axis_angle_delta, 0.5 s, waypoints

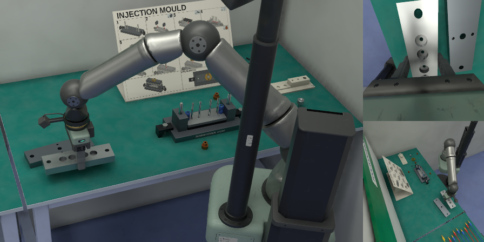R 88 605 47, 0 -1 -100, 89 46 -1, 58. Base. Camera -1151 245 1173, 79 5 -61, 11 -99 7

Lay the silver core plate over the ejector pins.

position: 7.3 -8.9 8.0; rotation: 0.69 0.16 0.71 0.7; gripper: 4.8
base: 0.0 0.0 0.0
